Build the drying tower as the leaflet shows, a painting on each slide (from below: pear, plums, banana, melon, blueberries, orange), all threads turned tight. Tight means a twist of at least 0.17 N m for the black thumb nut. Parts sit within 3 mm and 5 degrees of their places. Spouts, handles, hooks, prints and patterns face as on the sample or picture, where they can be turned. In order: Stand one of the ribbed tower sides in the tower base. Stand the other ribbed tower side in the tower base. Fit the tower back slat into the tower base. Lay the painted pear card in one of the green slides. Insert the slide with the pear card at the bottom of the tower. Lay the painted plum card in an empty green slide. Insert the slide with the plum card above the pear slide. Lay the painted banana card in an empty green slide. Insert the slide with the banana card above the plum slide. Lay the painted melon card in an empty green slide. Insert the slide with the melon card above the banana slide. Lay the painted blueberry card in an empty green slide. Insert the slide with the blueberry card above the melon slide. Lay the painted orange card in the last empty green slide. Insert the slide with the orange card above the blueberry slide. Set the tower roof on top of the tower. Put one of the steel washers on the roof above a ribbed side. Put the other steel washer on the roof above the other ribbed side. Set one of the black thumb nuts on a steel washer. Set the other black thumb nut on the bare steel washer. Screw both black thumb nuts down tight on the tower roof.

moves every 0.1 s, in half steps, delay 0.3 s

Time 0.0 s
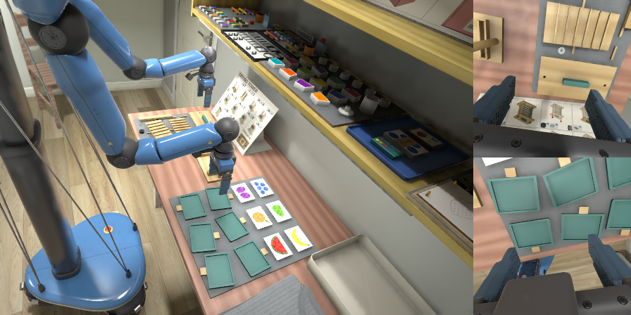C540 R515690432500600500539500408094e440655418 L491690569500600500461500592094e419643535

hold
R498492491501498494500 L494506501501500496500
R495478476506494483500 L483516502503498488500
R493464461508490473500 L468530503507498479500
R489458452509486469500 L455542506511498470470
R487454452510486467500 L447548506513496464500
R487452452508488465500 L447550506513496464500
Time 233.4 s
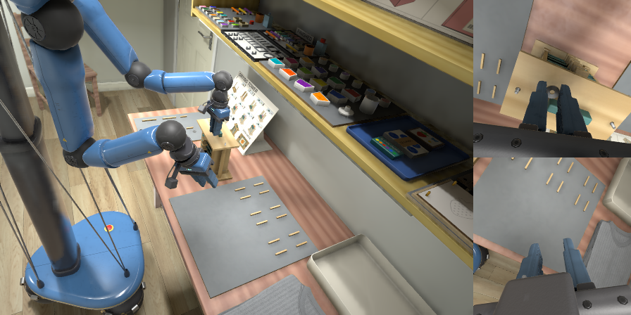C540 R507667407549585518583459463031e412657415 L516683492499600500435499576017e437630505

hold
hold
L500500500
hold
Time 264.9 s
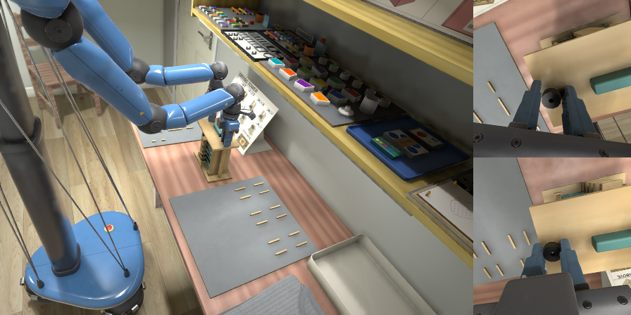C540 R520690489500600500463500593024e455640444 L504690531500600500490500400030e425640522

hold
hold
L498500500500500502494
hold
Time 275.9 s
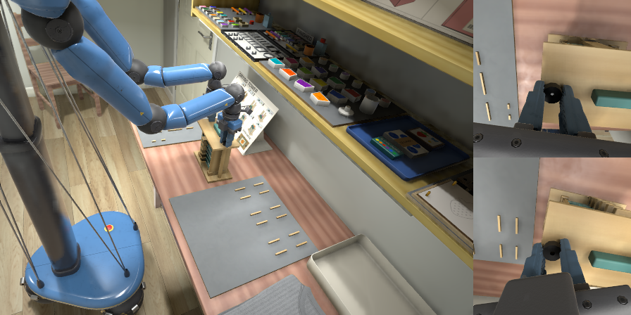C540 R521690489500600500431500573024e455640444 L502690532500600500527500404023e424641522

R500498498500498502510 L500498500500500500510
R500498498500498502505 L500498500500500500505
hold
hold
L498500498
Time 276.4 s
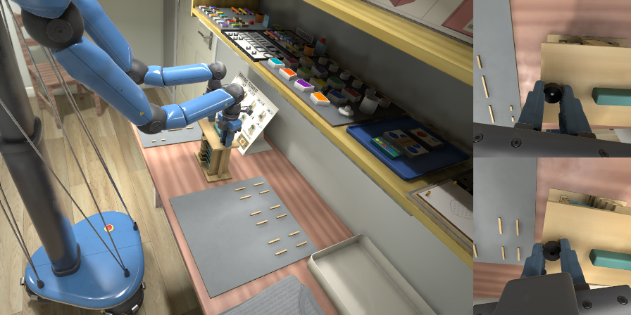C540 R521690489500600500432500573024e455640444 L503690532500600500527500404030e424641522

hold
R498500500500476500500 L498500500500476500500
R498500502500434500500 L500500500500434500500
R500498502500406500500 L500500500500406500500
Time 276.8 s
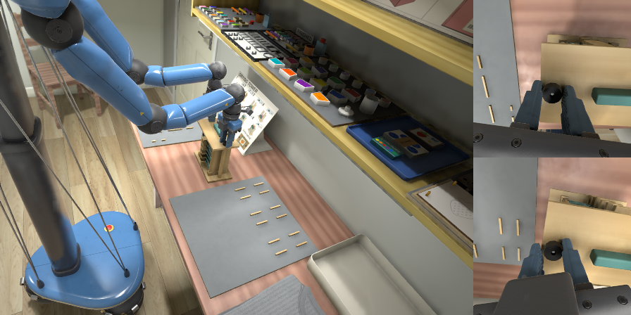C540 R521690489500600500431500573029e455640444 L502690531500600500527500404028e424641522

R500498500500400500500 L500498500500400500500
R500500500500398500500 L500498500500398500500
R500500500500398500500 L500500500500398500500
R500498500500398500500 L498500500500398500500
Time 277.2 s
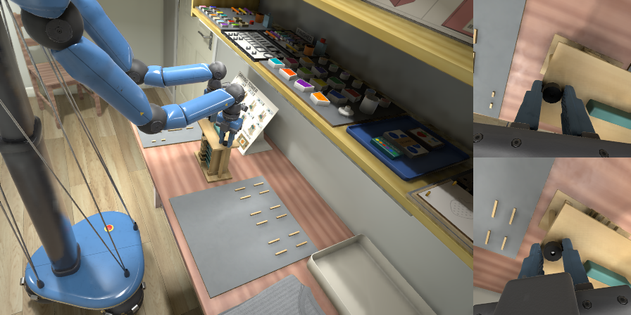C540 R521690489500600500402500519029e455640444 L502690532500600500578500438028e424641522

R498498500500398500500 L498500500500398500500
R498500500500398500500 L500498500500396500500
R500500500500398502500 L500498500500398500500
R500500500500398502500 L500500500500398500500
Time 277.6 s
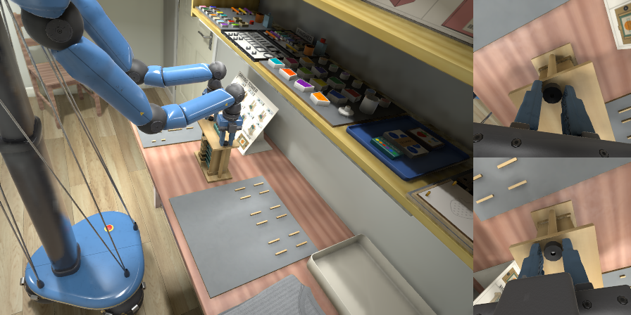C540 R521690489500600500417500444029e455640444 L502690532500600500599500511028e424641522

R500500500500398500500 L500500500500398500500
R500500500500398500500 L498500500500398500500
R500498500500398500500 L498498500500398500500
R498498500500396500500 L500498500500398500500
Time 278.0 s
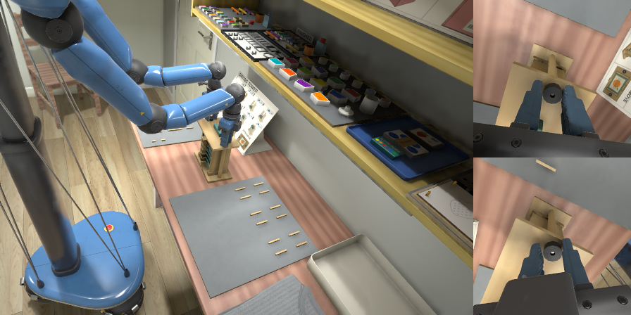C540 R521690489500600500480500402029e455640444 L503690532500600500562500578028e424641522

R498500500500398500500 L500500500500398500500
R500500500500398500500 L500500500500398500500
R500498500500398500500 L500500500498398500500
R500498500500398500500 L500498498498396500500
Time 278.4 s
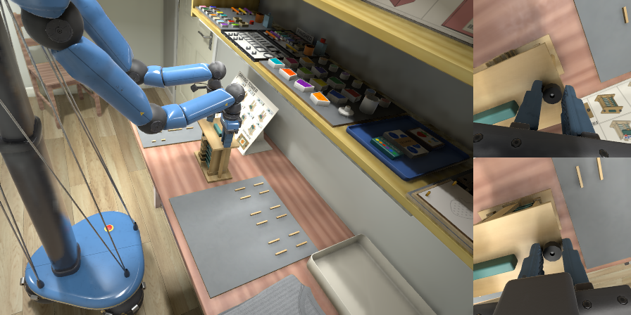C540 R521690489500600500547500412029e455640444 L502690532500600500499500600028e424641522

R500500500500398500500 L498498500500396500500
R498500498500398500500 L498498500500398500500
R498498498500398500500 L500500500500398500500
R500500500500398500500 L500500500500398500500
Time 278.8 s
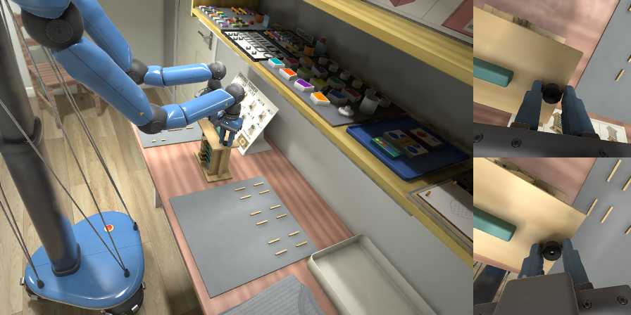C540 R521690489500600500598500480029e455640444 L502690532500600500422500562028e424641522

R500500500500398500500 L500500500500398500500
R500500500500420500500 L500500500500422500500
R500498500500462500500 L500500500500464500500
hold
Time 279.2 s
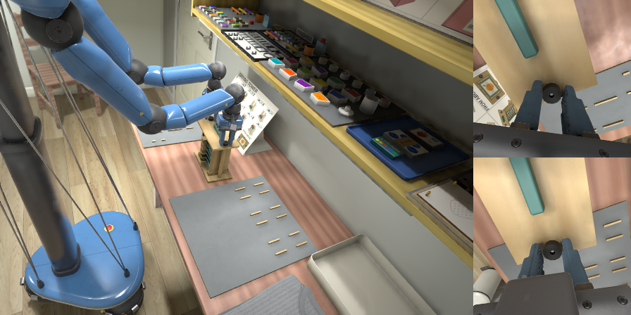C540 R521690489500600500588500547029e455640444 L502690532500600500400500498028e424641522

hold
R498500500500500500490 L498498500500500500490
hold
R500500500
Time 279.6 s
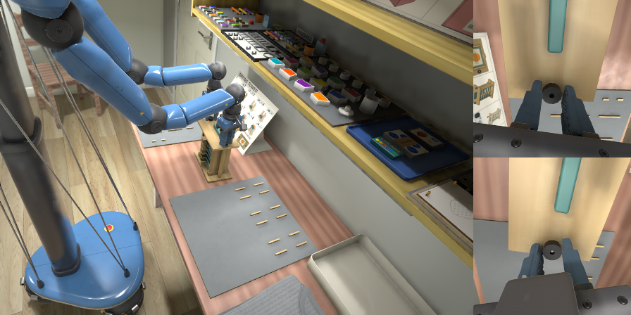C540 R521690489500600500573500569029e455640444 L502690532500600500404500473028e424641522

hold
hold
R500500500500500500494
R500500500500524500500 L500500500500524500500
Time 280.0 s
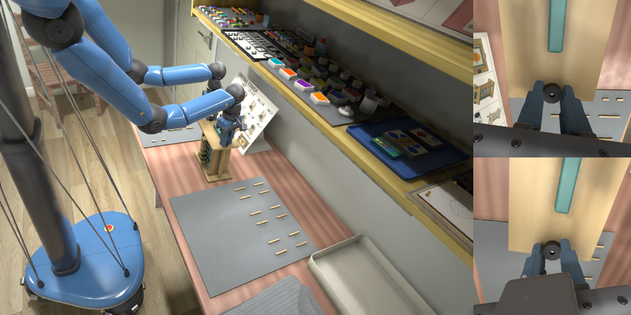C540 R521690489500600500573500569024e455640444 L502690532500600500404500473023e424641522

R500500500500566500500 L500500500500564500494
R500500500500594500500 L500500500500592500500
R500500500500600500500 L498500500500602500500
R500500500500602500500 L498500500500602500500
